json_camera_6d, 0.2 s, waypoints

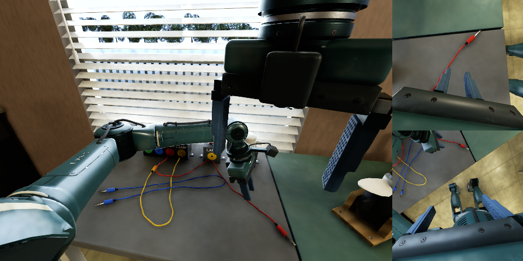R 84 32 193, 0 88 47, 87 23 -44, 110. L 162 187 512, 29 91 30, -50 42 -76, 32. Base. Camera 489, 0 -88 -47
{"right": {"position": [0.084, 0.032, 0.193], "rotation": [0.496, -0.410, 0.766, 0.868, 0.234, -0.437], "gripper": 0.110}, "left": {"position": [0.162, 0.187, 0.512], "rotation": [0.817, -0.072, -0.573, -0.497, 0.416, -0.761], "gripper": 0.032}, "base": [0.000, 0.000, 0.000]}

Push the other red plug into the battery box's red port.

{"right": {"position": [0.084, 0.032, 0.193], "rotation": [0.496, -0.410, 0.766, 0.868, 0.234, -0.437], "gripper": 0.110}, "left": {"position": [0.190, 0.200, 0.493], "rotation": [0.728, -0.011, -0.686, -0.634, 0.372, -0.678], "gripper": 0.032}, "base": [0.000, 0.000, 0.000]}
